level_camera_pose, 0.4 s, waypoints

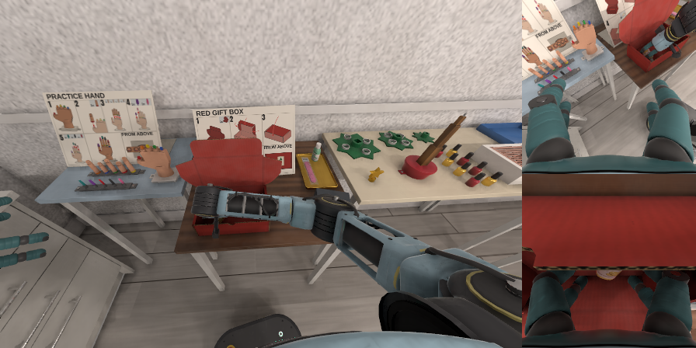R -139 550 350, -4 89 46, -100 0 -8, 59, tips 19 -37 131, 19 38 130, -19 37 131, -19 -41 130. L -458 305 157, 32 61 72, 86 14 -50, 112, tips 19 66 131, 19 -66 131, -19 -66 131, -19 66 131. Base. Head -15 46. Camera 585, 0 72 70, 100 0 0
R465638338496589546400500492059t500500500i500500500m500500500r500500500 L385576289532561572586514450112t500500500i500500500m500500500r500500500 B500500500 E500500

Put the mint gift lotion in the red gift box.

R469623338493591541400491502062t500498501m500503501r500502501
